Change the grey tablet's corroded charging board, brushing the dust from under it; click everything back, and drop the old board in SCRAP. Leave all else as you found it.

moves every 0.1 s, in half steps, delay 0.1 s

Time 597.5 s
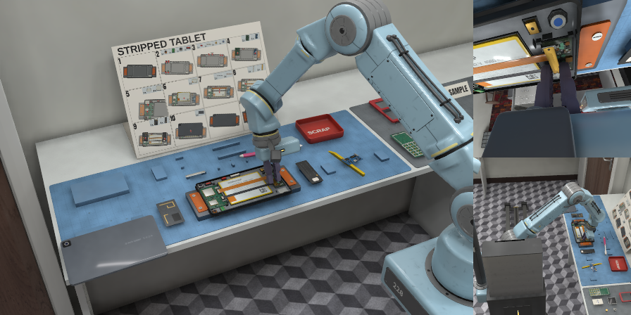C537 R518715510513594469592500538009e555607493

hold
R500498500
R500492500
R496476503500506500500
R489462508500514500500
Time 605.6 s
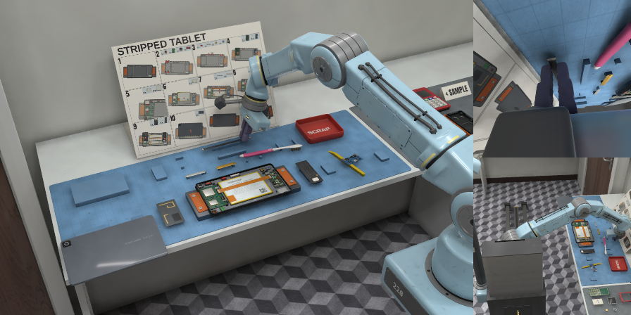C537 R500717560471595488538500408007e551631505

R498502499
R498506499
R498506499
R500504500500500500506
hold
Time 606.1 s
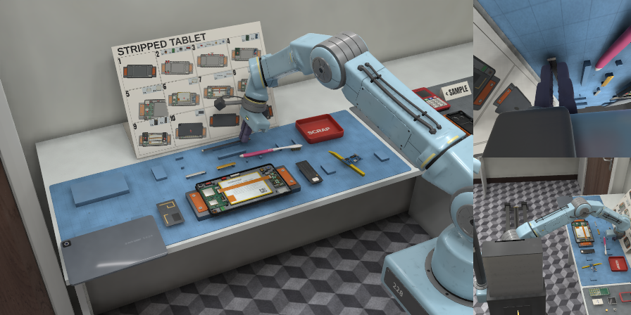C537 R500718560471595488538500408007e551631505

hold
hold
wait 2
R499490502
R501476498500500500503
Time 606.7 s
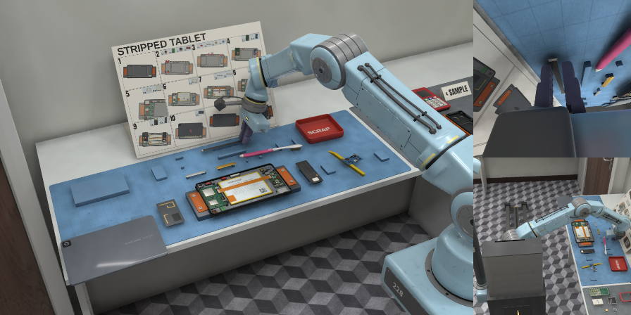C537 R500718560471595488538500408013e551631505

R506460480
R511450458
R517464430e513418462
R521488409e515420458
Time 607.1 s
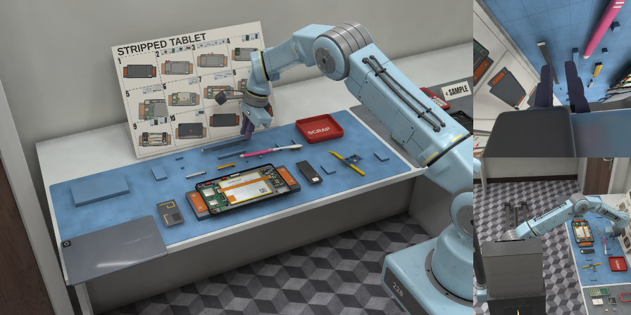C537 R501709554471595488538500408016e553617499

R525500398
R527500394
R527498394
R525500398
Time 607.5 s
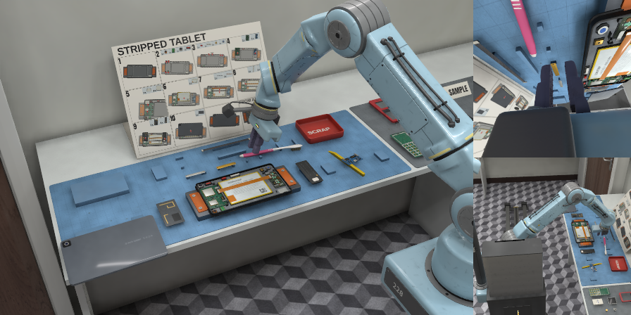C537 R507709531471595488538500408016e556602489

R521514418
R515528442
R508526472
R502512492
